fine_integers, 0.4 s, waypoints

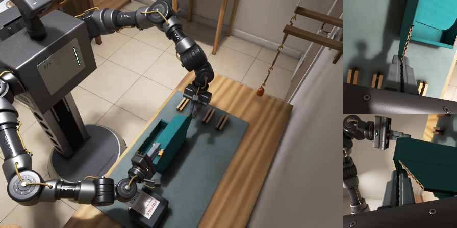R 641 -55 198, 0 100 0, 37 0 -93, 2. L 671 186 176, 0 -26 -97, -100 -1 0, 2. Base. Camera 926 -484 1090, -29 53 -80, 86 51 3
64117,-5499,19793,-15533,-3052,-2974,179,67060,18569,17581,20955,-20682,2795,180,0,0,0

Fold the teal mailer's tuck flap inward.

63902,-5510,21500,-15692,1005,1002,2980,66980,18551,17577,20916,-20704,2767,48,-9,0,1
